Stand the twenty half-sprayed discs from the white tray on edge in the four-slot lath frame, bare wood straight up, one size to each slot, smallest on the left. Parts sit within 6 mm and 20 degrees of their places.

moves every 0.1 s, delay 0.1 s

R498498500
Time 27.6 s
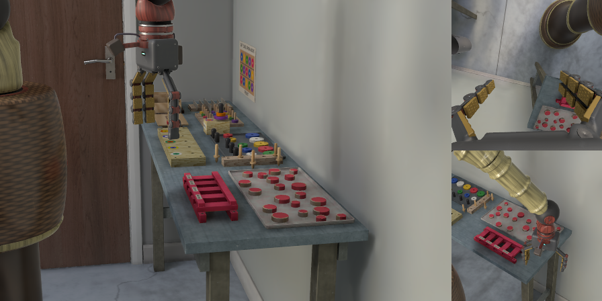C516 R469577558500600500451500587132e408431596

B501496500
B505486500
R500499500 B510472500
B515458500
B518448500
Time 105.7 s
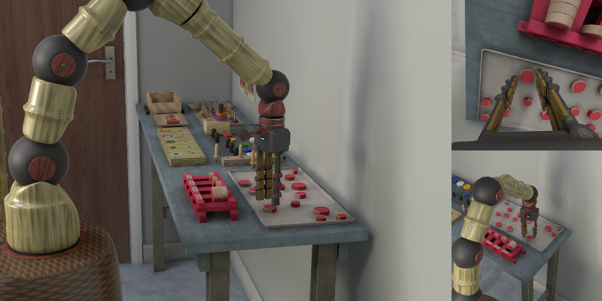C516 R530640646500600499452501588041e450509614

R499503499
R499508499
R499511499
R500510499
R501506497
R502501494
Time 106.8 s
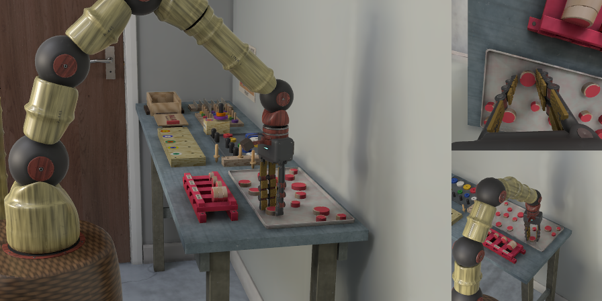C516 R532644641500600499452500588041e453511613

R507498485
R505498489
R503498491
R499499495
R496499498
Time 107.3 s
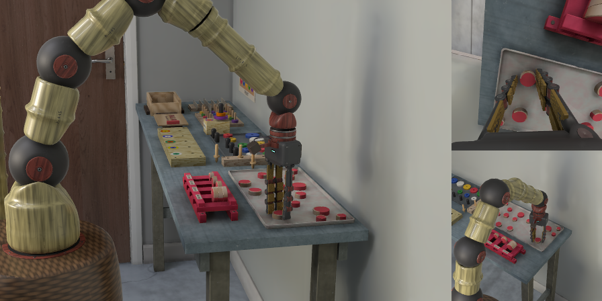C516 R536644634500600500452500588041e455512610

R493498498
R491498497
R491498496
R493499497
R497499498
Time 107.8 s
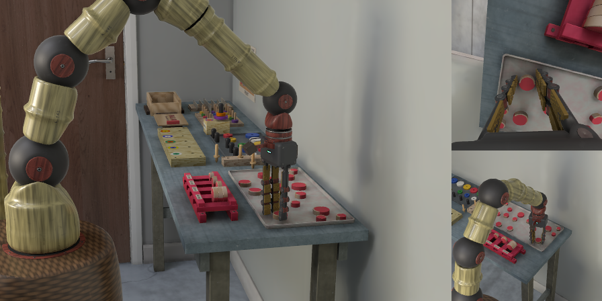C516 R533644633500600499452501588041e453510610

hold
hold
hold
R498498499500497500500
R497498499500494500500
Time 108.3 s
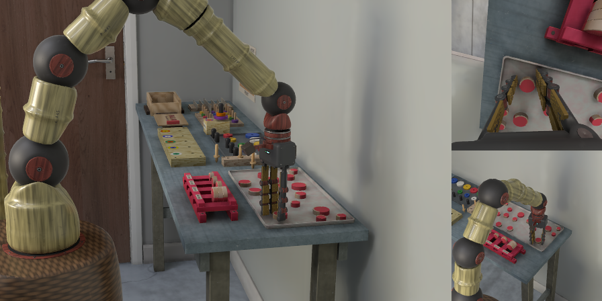C516 R532645632500600499452501588041e453510609

R498499499500495500500
R499499499500498500492
hold
hold
hold
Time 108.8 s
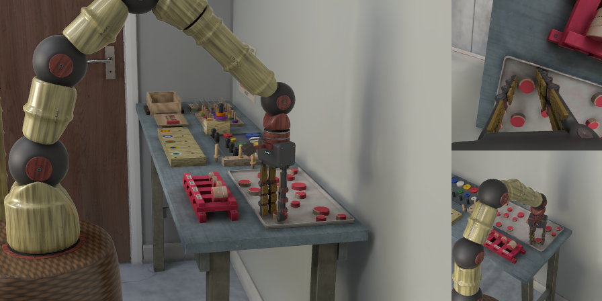C516 R532645632500600499447501585041e452510609

hold
hold
R499499500500500500490
R499499500500500500490
hold
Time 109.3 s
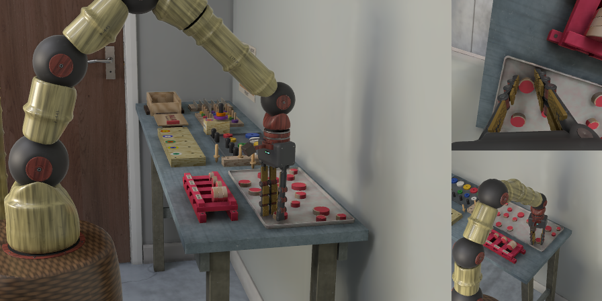C516 R532645632500600499447501585034e452510609

hold
R499499499500500500504
hold
hold
hold
hold
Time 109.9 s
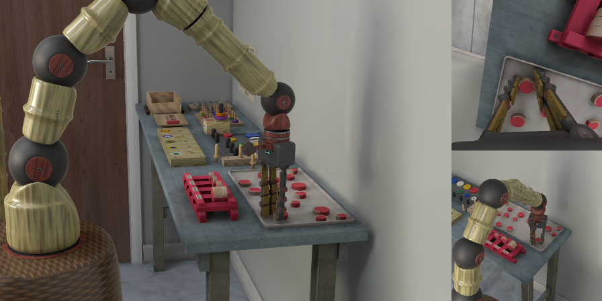C516 R532645632500600499447501585033e452510609

hold
R499492500
R498485500500498500500
R496477502498491496500
R491474505494481491500
R485474509489468485500
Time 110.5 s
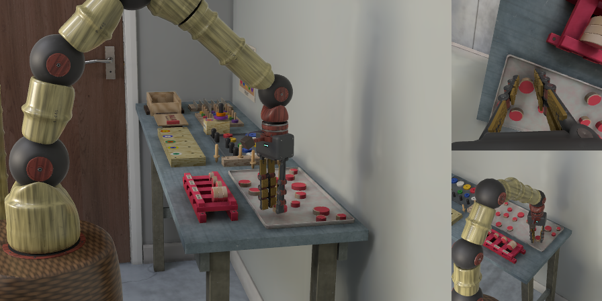C516 R531639633503600498441504580033e449508609

R481476511485459481500
R479479512482455480500
R479482512481456481500
R481486511481460482500
R482488510481464483500
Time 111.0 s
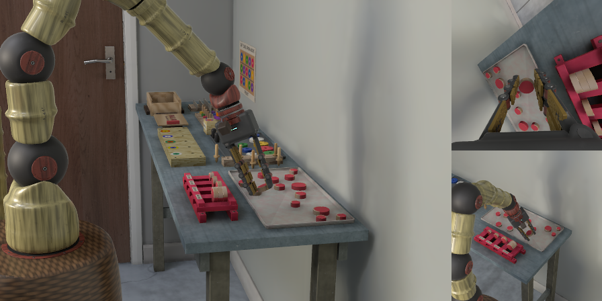C516 R521628639542590486411544516033e424500608

R483489509480466483500
R482489509479468483500
R481490510477468481500
R479490511474467480500
R476490513470466477500
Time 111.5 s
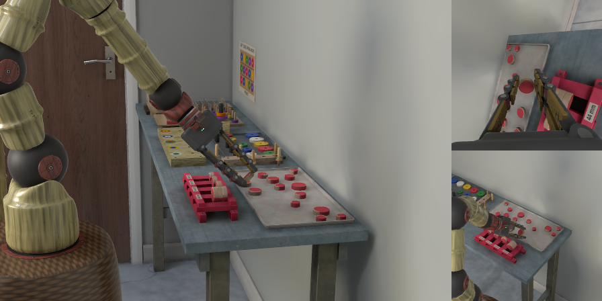C516 R512624644574566491439561449033e408502602

R474490515467467475500
R472492518464469473500
R471493519462472472500
R470497520461477471500
R470502519462481471500
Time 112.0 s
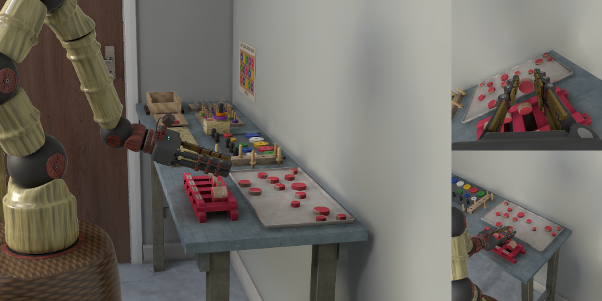C516 R498620653596526509503524403033e404510603

R474511516468487475500
R481518510477492482500
R491519504488496490500
R498515499
R500508498
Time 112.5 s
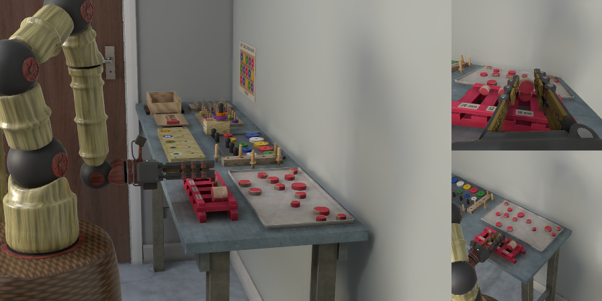C516 R488628660598501521521479404033e412523626

R500502498
hold
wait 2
R501503499
R503508499
R503512499
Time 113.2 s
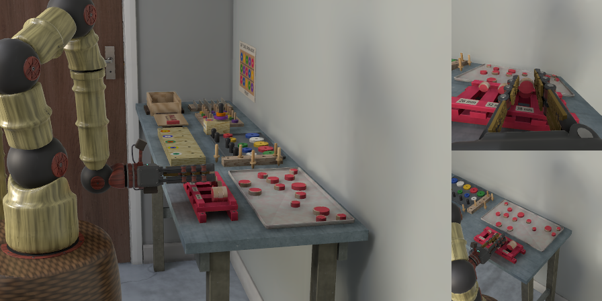C516 R488630659598501521521479404033e414526628

R502511499
R500508498
R500505499
R501502499
R502501499500500500510
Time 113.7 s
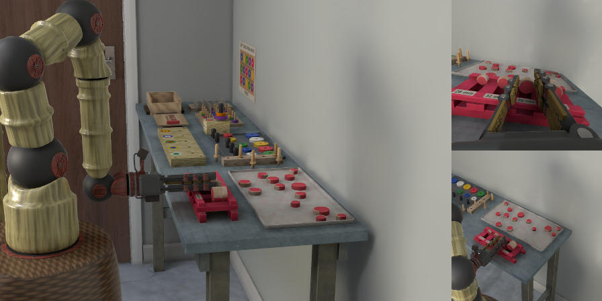C516 R489635659598501521521479404033e416531633

R501500499500500500508
hold
R499498499
hold
hold
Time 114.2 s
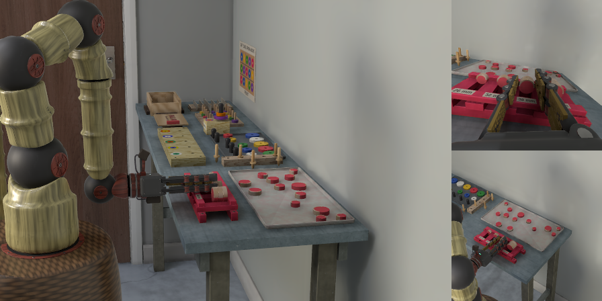C516 R490636659598501521521479404040e417531633

Re498503494
hold
hold
hold
hold
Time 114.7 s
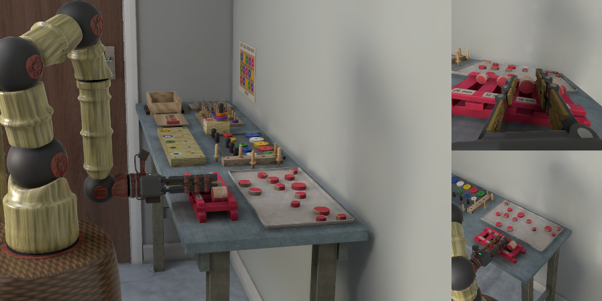C516 R490636659598501521521479404041e416531632

R500493499
R501486499501500501500
R506479498506501505500
R513477498514503510500
R523480498526506518500
R531487498537510525489
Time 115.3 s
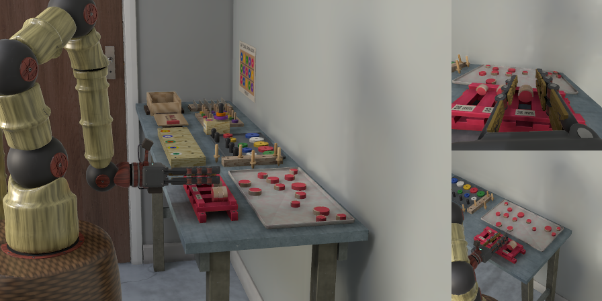C516 R492629659598506520520489403041e414523624

R533492498543515528500
R531496499545518528500
R528499499545522527500
R526500499544525526500
R524500499543529524500
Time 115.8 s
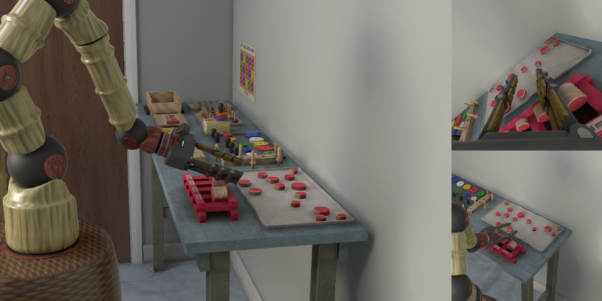C516 R508626659591539510483559421039e409512607

R523501499541532522500
R522502499539535520500
R521503499537537519500
R519503498535538517500
R518503498533539516500
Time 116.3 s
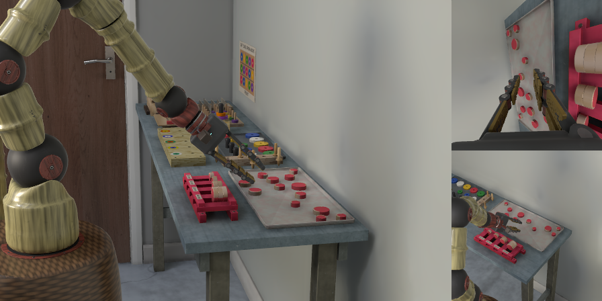C516 R520628659573568501432573501030e414508608

R517503498530541515500
R517503499529543515500
R517504499527545514500
R517504498526547514500
R516505498523549513500
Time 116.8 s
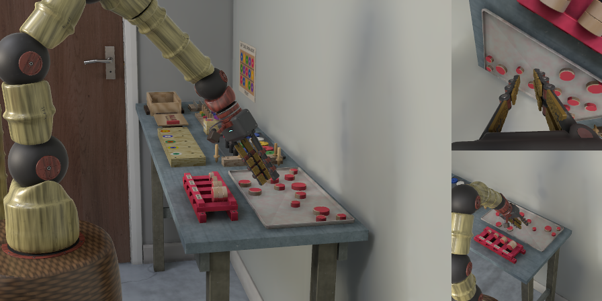C516 R530630659551586496450534580030e427505614

R516505499522551513500
R516506499519552513500
R516506498517553512500
R516506498515554512500
R515507498513554512500
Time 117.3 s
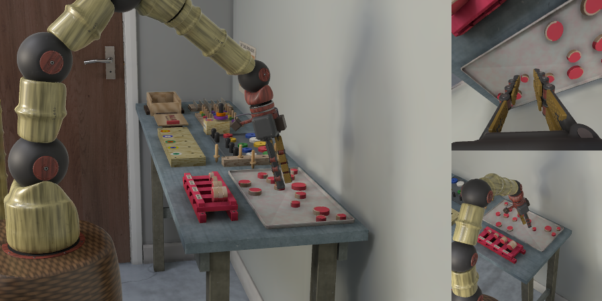C516 R539633659525597494534497594030e443511619

R514507498510550511500
R512508498507544510500
R509508498504535508500
R506507499503525506500
R502504499501513503500
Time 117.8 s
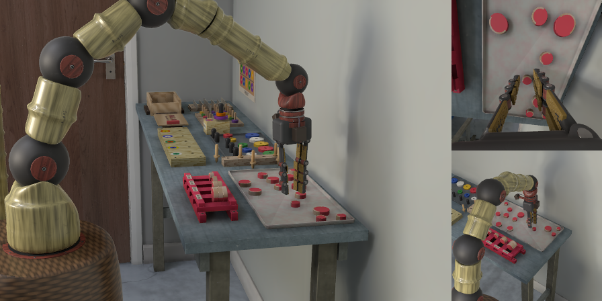C516 R546638659502600499593498538030e459519621

hold
hold
R499499499500500499500
hold
hold
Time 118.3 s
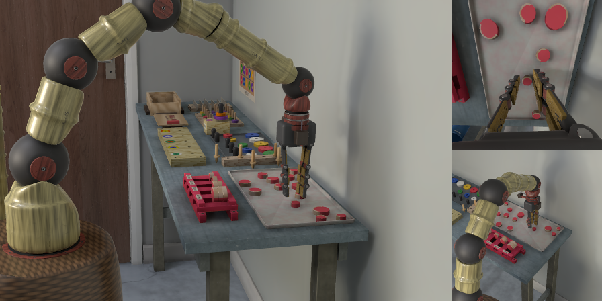C516 R546639659500600499596500527030e461521621

R500503500
R500508500
R499512500
R499512500501500500492
R499507499
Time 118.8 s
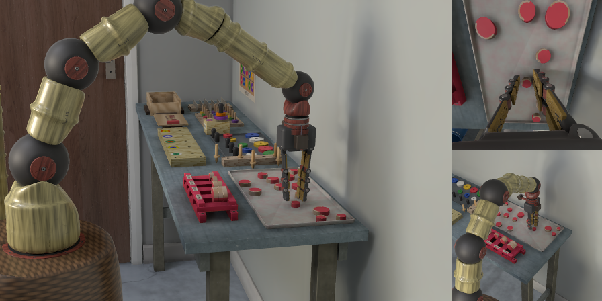C516 R547643659500600499596500526030e462522622

hold
R499498499500500500500
hold
hold
R500498499500500500490
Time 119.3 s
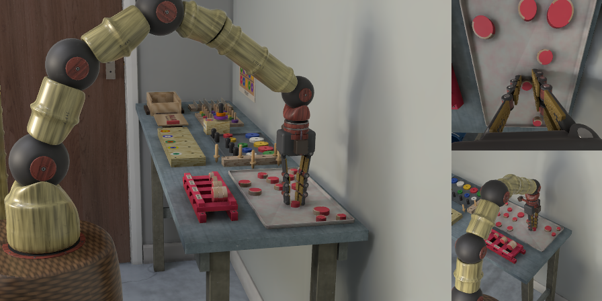C516 R546645659500600500596500526023e463523622

R500498499500500500490
R500498499500500500490
hold
R499499500
hold
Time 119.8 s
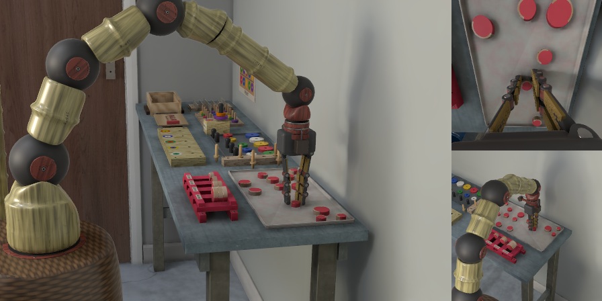C516 R547645659500600500596501526022e463523622

hold
hold
R499492499
R499486499500498499500
R496483501499488497500
R491485502498475495500
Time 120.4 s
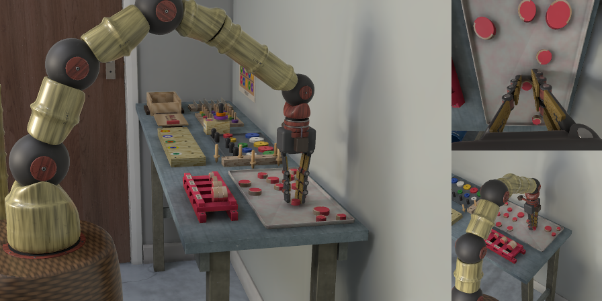C516 R547643659500600500596500527022e462522622

R486487505495461492500
R484487506493451490500
R482488507491445489500
R482489507489444489500
R481491507486445488500
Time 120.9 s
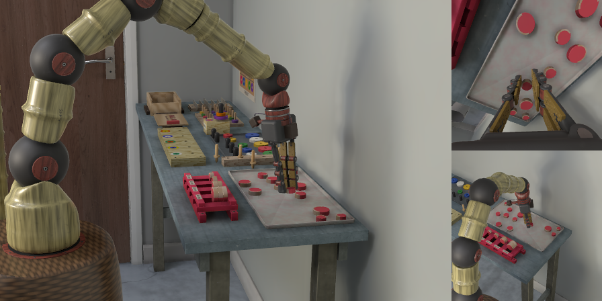C516 R540637662516599496556494583022e449514621

R481492508484446488500
R480492507482447489500
R481492507480447489500
R480492507478448488500
R480493507476450487500
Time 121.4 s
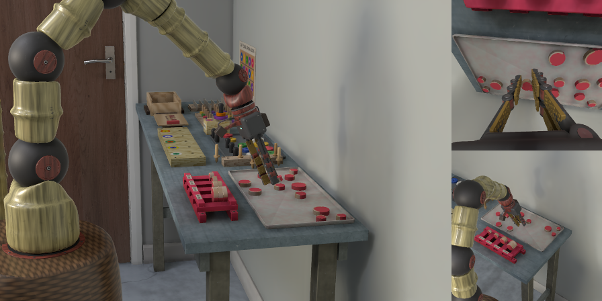C516 R530633666541591496464520591022e433508619

R479493507474452486500
R479493507472454485500
R479493508470456484500
R479493508469457483500
R478494508467459482500
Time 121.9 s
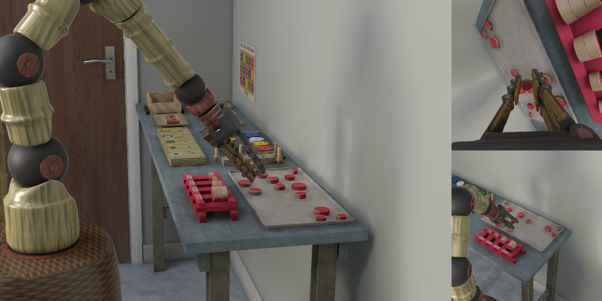C516 R520630670564577500425563518022e420507615

R476494509465460481500
R475494510462463479500
R474494511460465477500
R472496512459468476500
R470496512458471474500
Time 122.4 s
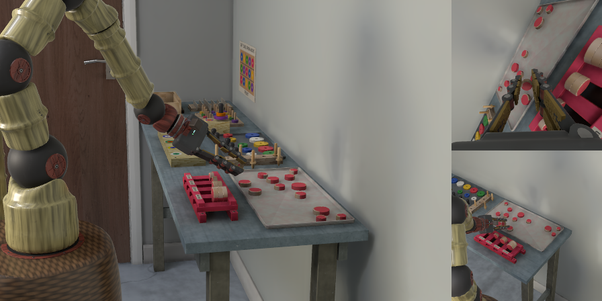C516 R507628676584553510467564431022e412510614

R468496513457475472500
R466498514457479471500
R465500516460485473500
R467504515465491475500
R474508511474496481500
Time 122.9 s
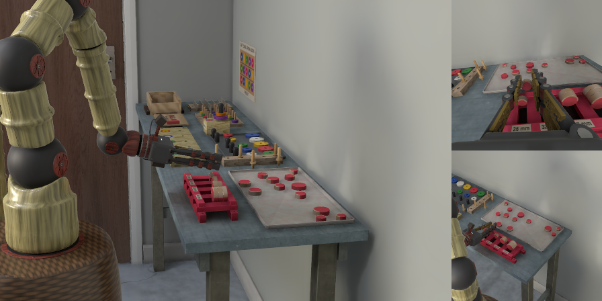C516 R491627683596521520521499402022e411517629

R483511506484499488500
R492508502493500495500
hold
R500499498500500500500
hold
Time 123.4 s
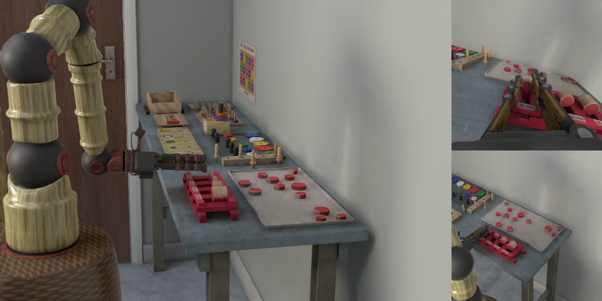C516 R483631687598508520522469408022e409525644

R500499499
R502502499
R503506499501500499500
R502508499
R501508499
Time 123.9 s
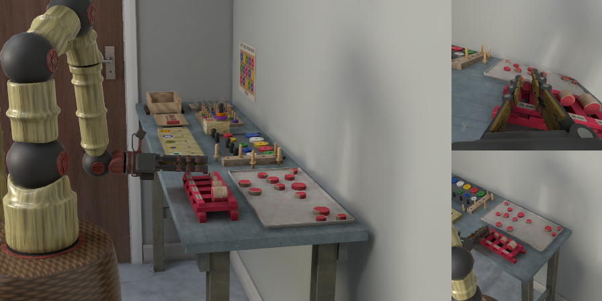C516 R483633687598508521522469407022e410527645

R500506499
R501504498
R502501499
R503500499500500500510
R502499499500500500508
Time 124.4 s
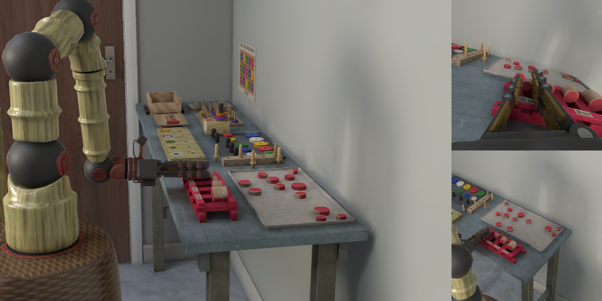C516 R484636687598507521522469407022e411530648

hold
hold
hold
hold
hold
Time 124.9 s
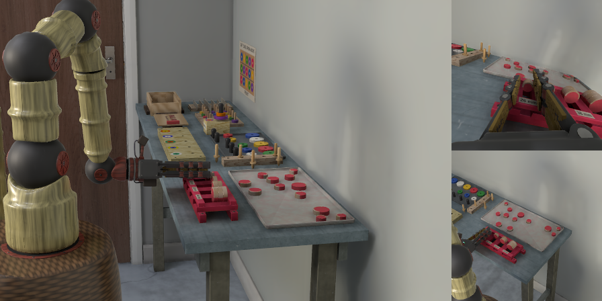C516 R485636687598507521522469407030e411530648

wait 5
R499492498
R500486498502500501500
R505481499509500505500
R512482499519500510500
R520486499532503518500
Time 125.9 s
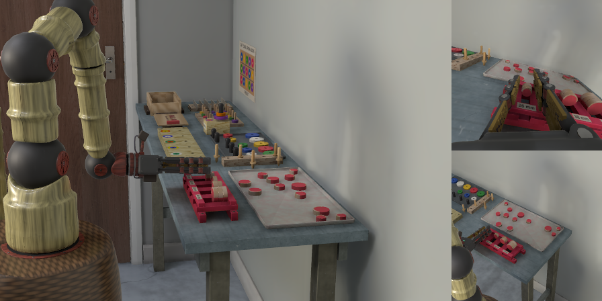C516 R485632687597509521523474406030e411526643

R526490499541506526505
R528493500545511530500
R527495500544515531500
R525498501542520532500
R525499501540525532500
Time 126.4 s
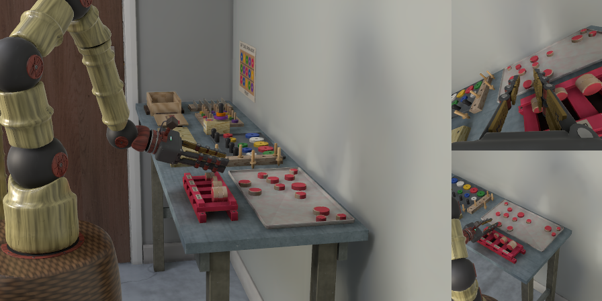C516 R498629687591535522503546411031e412515623

R525500501538529531500
R524501501535531529500
R522501501531533527500
R520501500528533525500
R519502500524534522500
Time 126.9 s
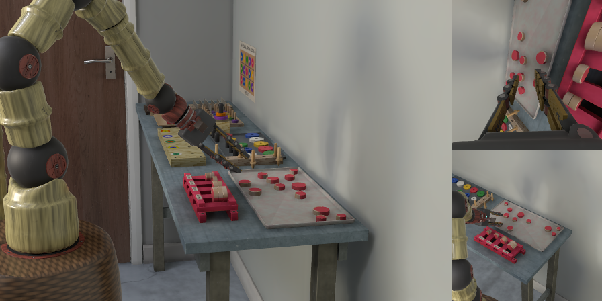C516 R511629689572568513437572471035e417509619

R518502500522535521500
R517504500520536521500
R518504500519539520500
R519505499518543521500
R520505500517547521500
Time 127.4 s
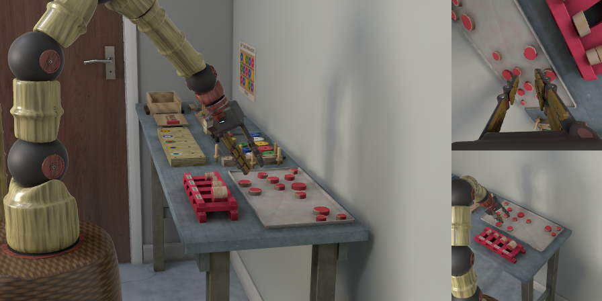C516 R521631689548588504420542543035e429507626

R521506501514549521500
R520508501512550521500
R519508501509547519500
R517509499506542517500
R513509499503533513500
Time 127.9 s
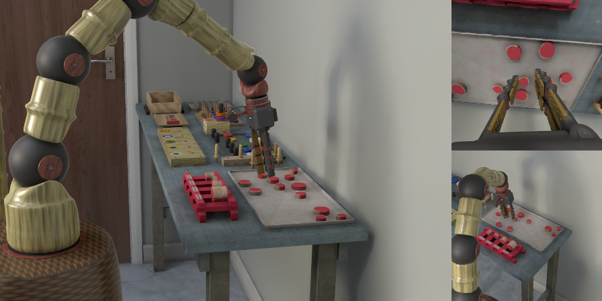C516 R532636690514599499476504597035e449516633

R508509499502523508500
R503505499501512504500
hold
hold
hold
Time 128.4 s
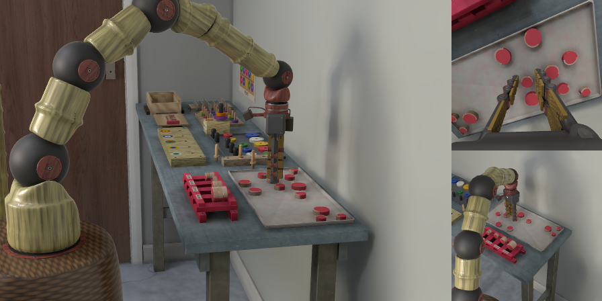C516 R536640690499600500512501599035e459522636

R500503499
R500508499
R500512499
R500511499500501500492
R499507499
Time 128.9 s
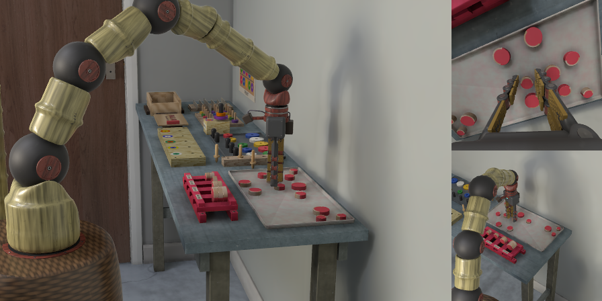C516 R536643690500600500512500599035e460524637

hold
hold
hold
hold
R500499498500500500490
